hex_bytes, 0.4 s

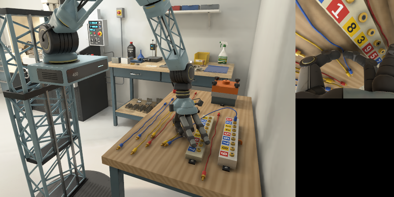R 162 462 771, 6 98 -18, 33 -20 -92, 5, tips 0 -24 157, 30 125 157, 0 5 160, -30 125 157. Base. Camera 1350, 0 35 94, 100 0 0

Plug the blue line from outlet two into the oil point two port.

800800805800800800FF18008B47AD80078F85D80072C76780077D865800800800
